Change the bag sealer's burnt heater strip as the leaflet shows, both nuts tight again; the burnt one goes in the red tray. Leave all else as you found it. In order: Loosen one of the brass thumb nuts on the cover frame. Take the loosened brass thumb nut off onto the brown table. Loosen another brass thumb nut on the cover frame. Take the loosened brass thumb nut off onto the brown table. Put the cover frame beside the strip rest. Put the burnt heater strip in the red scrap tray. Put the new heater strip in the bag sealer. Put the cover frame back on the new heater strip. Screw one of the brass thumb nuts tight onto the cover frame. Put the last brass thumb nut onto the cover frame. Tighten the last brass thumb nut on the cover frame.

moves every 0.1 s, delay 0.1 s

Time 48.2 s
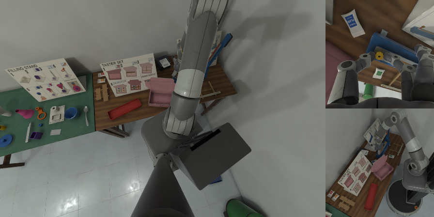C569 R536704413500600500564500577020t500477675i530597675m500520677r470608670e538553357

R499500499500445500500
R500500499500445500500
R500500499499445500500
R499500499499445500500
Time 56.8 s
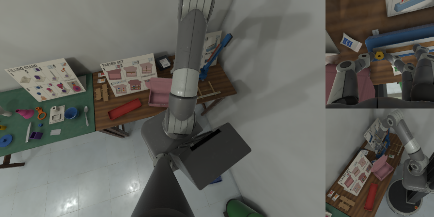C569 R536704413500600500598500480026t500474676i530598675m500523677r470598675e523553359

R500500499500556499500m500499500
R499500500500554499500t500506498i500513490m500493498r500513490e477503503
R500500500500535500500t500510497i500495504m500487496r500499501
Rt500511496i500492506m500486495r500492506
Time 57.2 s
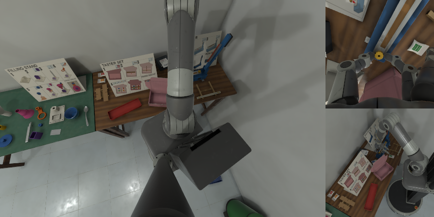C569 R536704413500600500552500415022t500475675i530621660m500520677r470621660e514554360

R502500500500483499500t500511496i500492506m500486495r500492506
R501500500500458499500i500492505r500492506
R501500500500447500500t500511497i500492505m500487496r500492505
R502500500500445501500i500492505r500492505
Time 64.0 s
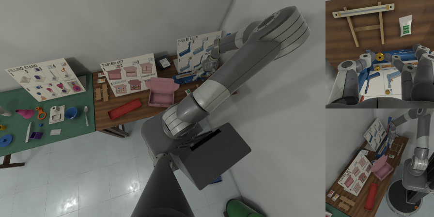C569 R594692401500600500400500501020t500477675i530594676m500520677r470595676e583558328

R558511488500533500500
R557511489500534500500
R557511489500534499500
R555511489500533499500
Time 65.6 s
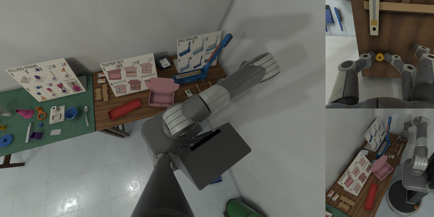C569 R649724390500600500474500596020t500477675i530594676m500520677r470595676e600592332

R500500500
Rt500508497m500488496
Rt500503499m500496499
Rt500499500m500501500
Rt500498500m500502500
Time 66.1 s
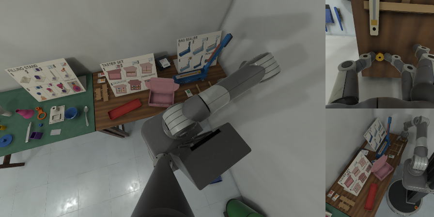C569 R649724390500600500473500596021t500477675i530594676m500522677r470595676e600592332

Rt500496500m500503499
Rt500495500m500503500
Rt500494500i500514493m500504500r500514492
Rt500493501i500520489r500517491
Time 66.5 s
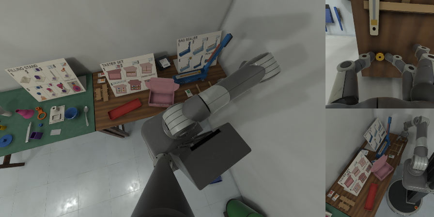C569 R649724390500600500473500596028t500473675i530595676m500525677r470595676e600592332

R500499500t500494501m500503501r500519488
R500494500t500495501i500515490r500516489
R500488500t500499500i500512491r500512490
R499481500t500501500i500509493r500508493
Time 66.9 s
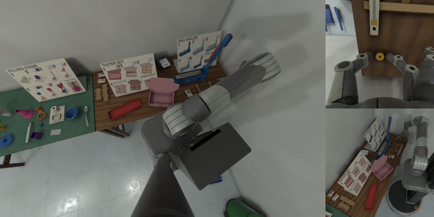C569 R649722390500600500473500596037t500467676i530618663m500528678r470618662e600590332

R497475499t500502500r500504496
R493467498i500502498r500503498
R487462497
R479463496i500501499
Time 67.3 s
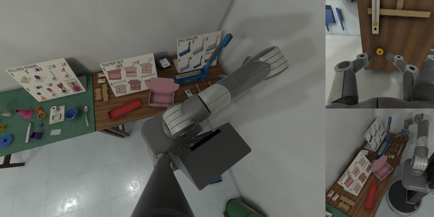C569 R647710390500600500473500596036t500469676i530623658m500528678r470625656e596578329

R470468494i500503497
R461473492
R453477490
R447479489e476463489
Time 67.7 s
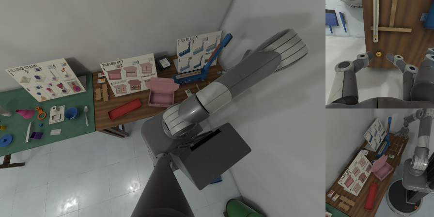C569 R632696387500600500473500596036t500469676i530622659m500528678r470625657e587560325

R444480488
R445480488500501500500
R444480489500503500500
R447481492499505500500
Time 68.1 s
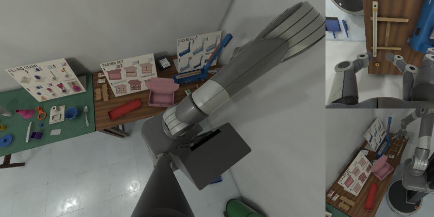C569 R607687381501600501475499597036t500469676i530622659m500528678r470625657e573544321

R453482497500506499500
R459482503500507499500
R464483509500508499500
R471484517500509498500
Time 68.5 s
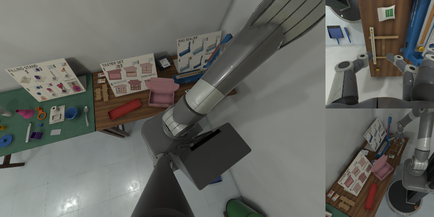C569 R587679381504600501485499599036t500469676i530622659m500528678r470625657e559535320

R479486523499509498500
R487487530499509498500e491502513
R494489537500510497500e496507517
R500489546500510497500
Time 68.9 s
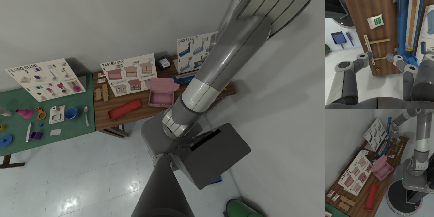C569 R579672392508600500499500600036t500469676i530622659m500528678r470625657e553535326

R504488553500510497500
R507490555500510497500
R510493550500510496500
R510502538500510496500
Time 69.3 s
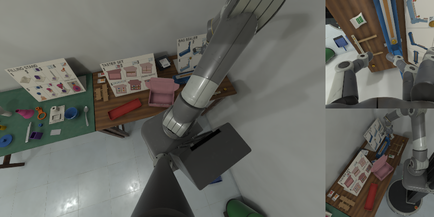C569 R581668415512599498516501599036t500469676i530622659m500528678r470625657e553544340

R510512525500509496500
R508529515500508497500
R505544510500508497500
R503554506500507497500
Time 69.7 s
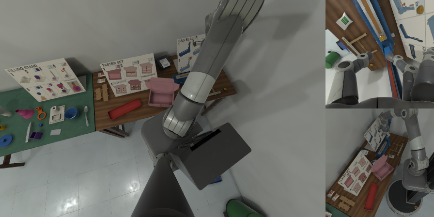C569 R585677426516598494530501595036t500469676i530622659m500528678r470625657e553555353

R502555502500506497500e505530522
R501545500501505498500
R500533499501503499500
R499522499
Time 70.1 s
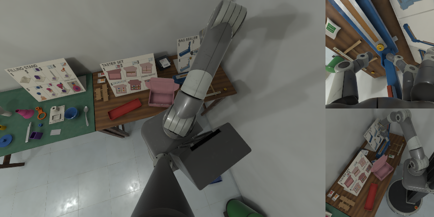C569 R586698427519598492539500592036t500469676i530622659m500528678r470625657e555567361

R499515499
R500507499
hold
hold
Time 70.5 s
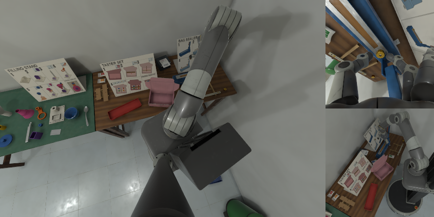C569 R586704427519598492539500592036t500469676i530622659m500528678r470625657e555569362

R500502501
R500503502t500504500i500503497m500496500
R500502501t500505500m500495500
Rt500505500m500495500
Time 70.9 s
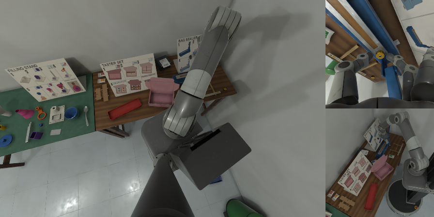C569 R586704427519598492539500592032t500471676i530622660m500527678r470625657e555570363

Rt500505500i500503497m500495500
Rt500501500m500498499
Rt500503499i500502498m500492498r500499501
Ri500500499m500492497r500497503
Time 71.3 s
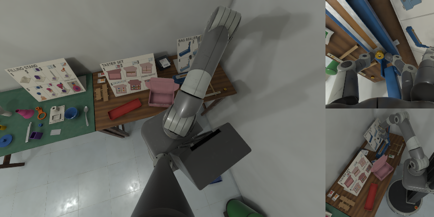C569 R586704427519598492539500592025t500475676i530621661m500523678r470625657e555570363

Rt500505499i500499500m500492498r500496504
R500500500500496500500t500505499i500499500m500492498r500495504
R500500499500476500500t500506498i500501499m500491497r500495504
R500500498500455500500t500507498i500502499m500490497r500497502
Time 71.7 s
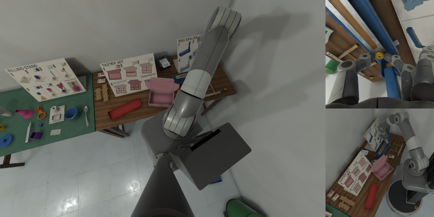C569 R586704427520598495524500597021t500476676i530614666m500520677r470616664e556568361

R500500497500445500500t500508497i500502498m500489496r500499500
R500500497500444500500i500501499m500487496r500501499e525490479
R500500497500448500500t500509497i500498501m500486495r500502498
R500500497500452500500i500494504m500484494r500503498
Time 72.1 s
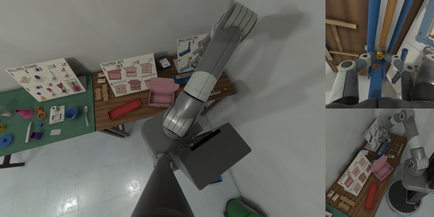C569 R586705427518598512443500582020t500477675i530615665m500521678r470611668e565564353

R500500498500466500500
R500500499500486501500t500510496i500493505m500482493r500502498
R500500499t500511496i500493504m500481493
Rt500512496m500480493r500498501
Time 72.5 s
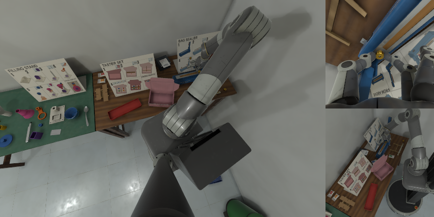C569 R586705427513598517421500561020t500477675i530607671m500520677r470611668e571564348

Rr500494504
Rt500506498i500501500m500490497r500497502
Rt500499500i500503499m500501500r500501499
R499500499500513500500t500498500m500502500
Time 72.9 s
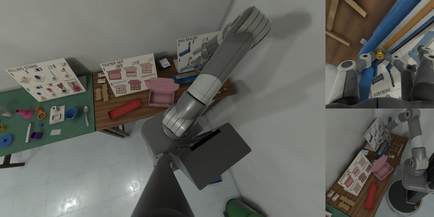C569 R586705427513598517421500561021t500477675i530606671m500521678r470608670e571564348

R499500499500532500500t500497500i500501499m500503500r500503498
R499500501499545500500e474501519
R500500503499551500500t500499500
R500500502500554499500i500518486m500499500r500513489
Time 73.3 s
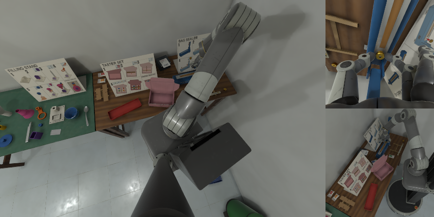C569 R586705427519598506473500596027t500474675i530607671m500524678r470611667e561565356

R500499502500555499500t500503499i500516488m500494498r500511491e481512519
R499499502500548500500t500507498i500507495m500488496r500503498
R500500501499526500500t500511497i500493505m500483494r500493505
R501500499499500500500i500492506
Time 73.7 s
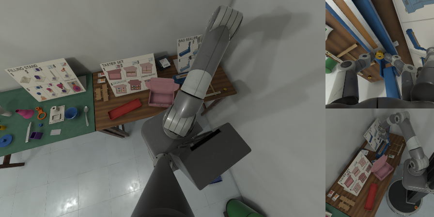C569 R586705427519598492538500593020t500477675i530618663m500520677r470618662e555570362

R500500498500472500500i500492506m500485495r500492506
R500500497500451500500t500509497i500492505r500492505
R500500497500444500500i500492505r500492505
R500500497501445500500i500492505r500492505e525491478
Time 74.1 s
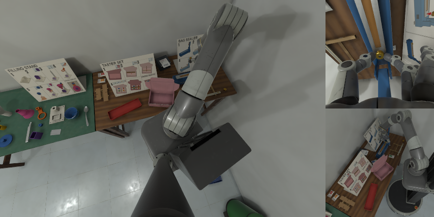C569 R586704427520598504477500597020t500478675i530607670m500521677r470607669e560565357

R500500497501448500500i500492505m500484494r500492505
R501500498500453500500t500507498m500486496
R501500498500469500500t500503499i500500499m500494498r500500499
R500500499500489501500t500499500i500505497m500501500r500505497
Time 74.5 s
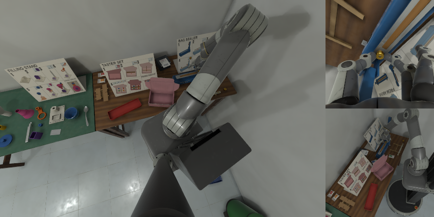C569 R586704427514598516422500563020t500478675i530600674m500521678r470600674e570564349

R499500500500514501500t500498500m500501500
R499501501500535500500t500498500m500501500
R499500502500546499500e474501520
R499500502500551499500t500499500
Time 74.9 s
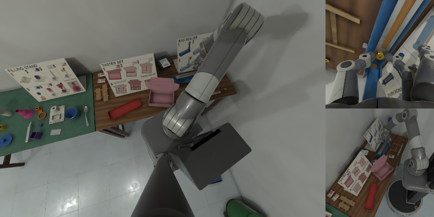C569 R586704427519598509457500590025t500476675i530605671m500524678r470606671e564564354

R500500502500554500500t500501500i500518487m500495499r500518487
R500499502500555500500t500506499i500513492m500489497r500512492
R500499501499545500500t500510497i500501499m500483494r500501500
R500500500499522500500i500492506r500492506
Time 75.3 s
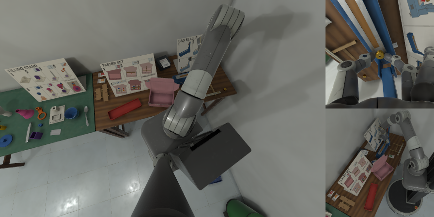C569 R586704427519598493535500594020t500477675i530617664m500521677r470617663e555569362

R500500499500494500500t500510497m500484494
R500500498500466500500i500492505r500492505
R500500498500449500500i500492505r500492505e516487483
R500500497500444500500i500493504r500492505
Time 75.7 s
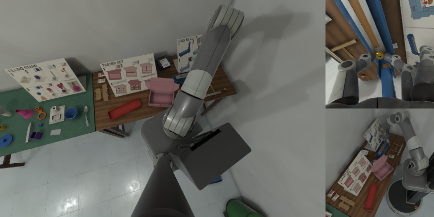C569 R586704427521598501494500600020t500478675i530606671m500521677r470606671e558566359

R500500497501445500500i500493504r500493504
R500500498501449500500
R500500498500456500500t500506498i500497501m500487496r500499501
R500500498500473500500t500502499i500501499m500496499r500502499
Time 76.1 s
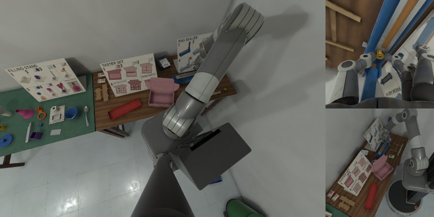C569 R586704427515598516426500568020t500478675i530599675m500521677r470600674e568564350

R499500499500495501500t500499500i500504498m500501500e509502495
R499500500500519501500t500498500m500502500
R499500500500537500500t500498500
R499500502500547500500
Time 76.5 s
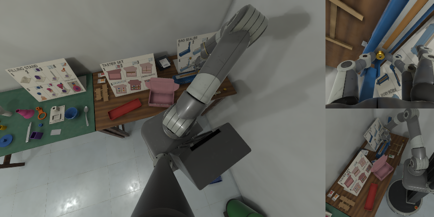C569 R586705427517598512443500582025t500476675i530603673m500524678r470602673e565564353

R499500502500553500500t500499501i500506496m500501500r500506496
R500500502499555500500t500501500i500521485m500497499r500522484e479512520
R500499503499555499500t500505499i500515489m500490497r500516489
R500500501500540499500t500509497i500501499m500483495r500502498
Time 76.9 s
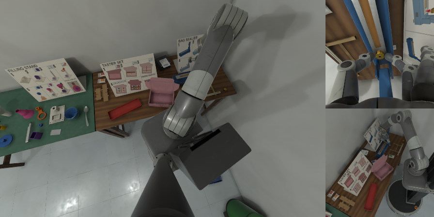C569 R586704427520598495524500597023t500476675i530619662m500522677r470618662e556568361

R499500500500516500500t500510497i500492506m500484495r500492506
R500500499500488500500t500511497i500492506m500485495
R500500498500461500500i500492505r500492505
R499500498500447500500i500492505m500484495r500492505e518487482
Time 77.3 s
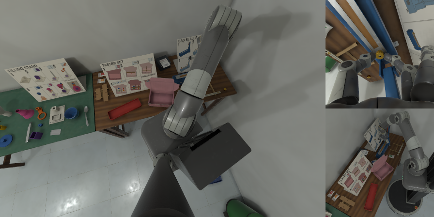C569 R586704427521598498511500599020t500478675i530610669m500521677r470610669e556567360

R500500497500444500500i500492505r500492505
R500500497500447500500t500509497i500492505m500485495r500492504
R500500498500451500500t500507497i500494503m500486495r500494503
R500500498500459501500t500505498m500488496r500496502
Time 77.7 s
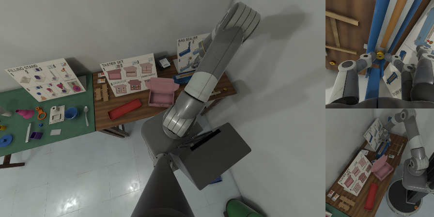C569 R586704427516598514435500576020t500478675i530600674m500521678r470600674e567564351

R500500498500478501500i500498501m500489496r500495502
R499500499500494500500i500497501
R499500499
Rt500507498m500488496
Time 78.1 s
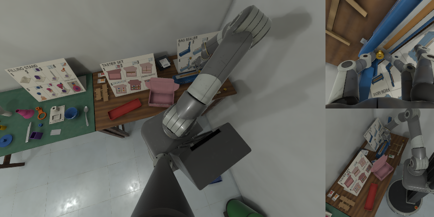C569 R586704427513598517420500560020t500477675i530596676m500521677r470595676e571564349

Rt500505499m500492498
Rt500501500i500501500m500498500
R499500498500508500500t500499500m500501500
R499501499500525501500t500497500m500502500e486499510
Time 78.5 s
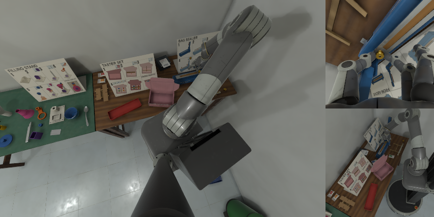C569 R586704427514598516423500564022t500477676i530597676m500523678r470595676e569564349

R499501501500540500500
R499500502499549500500e474504521
R500499502499554500500t500502500i500521487r500524486
R501500502500555500500i500527482m500496499r500529482
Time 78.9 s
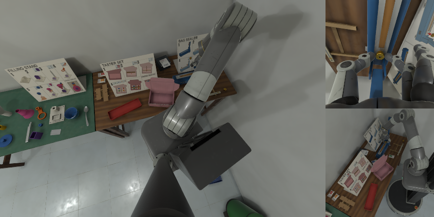C569 R586704427520598503485500599026t500475676i530601674m500524678r470600674e559565357

R500500502500554499500t500506498i500518488m500490497r500519488
R499500501499536499500t500510497i500499500m500484495r500499500e492511511
Rt500510496i500492506m500483494r500493505
R500500498500482500500t500511496i500492506r500492506
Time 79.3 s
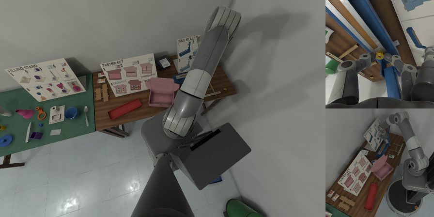C569 R586705427519598492538500592020t500477675i530614665m500521677r470614665e555570362

R500500498500457500500t500510497i500492505m500484494r500492505
R500499498500446500500i500492505r500492505
R500499497500444500500i500492505r500492505
R500500497500446501500i500492505r500492505
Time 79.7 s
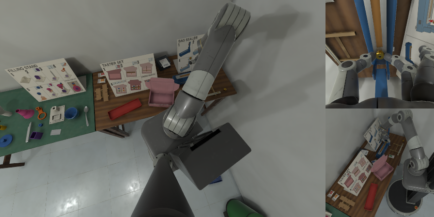C569 R586705427520598507465500594020t500478675i530605671m500521677r470605671e561564356

R500500498500451501500t500508497i500493504r500492504e532498476
R500499498500462500500t500505498i500498501m500491497r500498501
R499499498500481500500t500501500i500504498m500499500r500504497
R499500499500505500500t500499500i500505497m500501500r500506497
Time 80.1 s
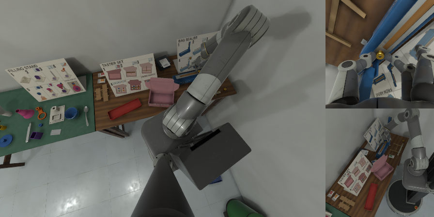C569 R586704427513598516421500562021t500478675i530601674m500522678r470601674e570564349

R498500500500528500500t500497500m500502500
R498500501500542500500r500502499
R500500502500549500500e476504519
R500500502500554500500t500501500i500521485m500497500r500520485
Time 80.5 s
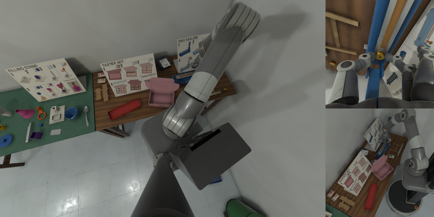C569 R586705427519598507468500595026t500475675i530604672m500524678r470605671e562565356

R500499502500555500500t500503500i500519486m500495499r500518487
R500499502500551500500t500507498i500508494m500488496r500508494
R500500501500531499500t500510497i500496503m500484494r500492506
R500500500500505499500i500494505r500492506
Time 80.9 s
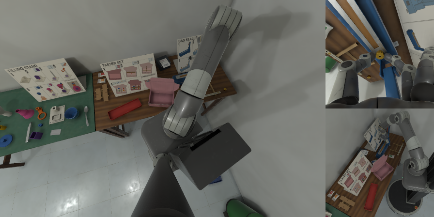C569 R586705427519598493538500593021t500477675i530614666m500521677r470617663e554569363

R500500498500477500500t500511497i500496503m500485495r500492506e508494492
R500500498500454500500i500497502r500492505
R500500497500445500500i500497502m500484495r500492505
R500500498500445500500t500509497i500498501r500492505
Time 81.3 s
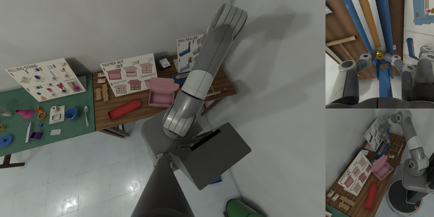C569 R586704427521598504481500598020t500479675i530610669m500522677r470607670e559565358

R500500498500448500500t500508497i500497502m500485495r500492505
R500500498500452500500t500506498i500497502m500488496r500492504e532499477
R500500498500466500500t500503499i500499500m500494498r500499500
Rt500501500i500502499m500501500r500505497
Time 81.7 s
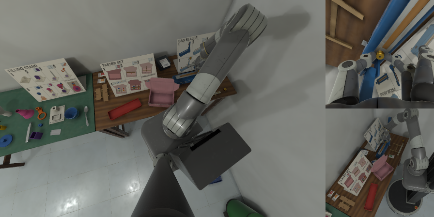C569 R586704427514598516422500563020t500478675i530606671m500522678r470599675e570564349

R499500500500511501500t500499500m500501500
R498500500500533501500t500497500m500502500
R498500501500546500500m500502500
R500500503500553500500
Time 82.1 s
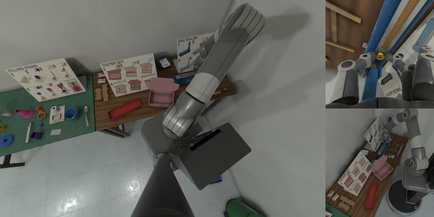C569 R586704427518598510454499589026t500476676i530609669m500525678r470605671e563564354

R500500503499555500500t500501500i500515488m500497500r500520486
R501500502499555500500t500506498i500513490m500490497r500516489e482514519
R500500502500546499500t500501500i500513489m500496500r500515488
R500500500500524499500t500503499i500504496m500496498r500504496
